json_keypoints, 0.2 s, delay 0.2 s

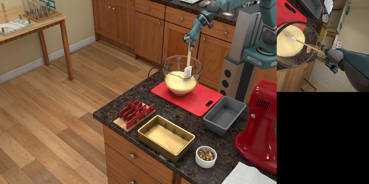R -50 -683 1230, -65 -48 -59, 71 -67 -23, 0, tips 66 95 79, 22 45 58, 5 45 54. Base. Camera 968 -1634 1915, -66 45 -60, 55 83 1
{"arm": {"points": [28.0, -625.0, 1301.5, -56.8, -675.9, 1232.7, -42.6, -689.3, 1228.1], "thumb": [65.8, 94.9, 79.4], "index": [22.4, 45.5, 58.4], "middle": [4.9, 44.6, 53.8]}, "base": [0.0, 0.0, 0.000]}

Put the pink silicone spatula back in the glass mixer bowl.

{"arm": {"points": [1.5, -630.8, 1264.2, -87.6, -684.3, 1203.3, -73.6, -697.5, 1197.8], "thumb": [64.5, 95.4, 79.8], "index": [22.9, 47.0, 56.3], "middle": [4.9, 47.5, 51.6]}, "base": [-0.1, 0.0, 0.000]}
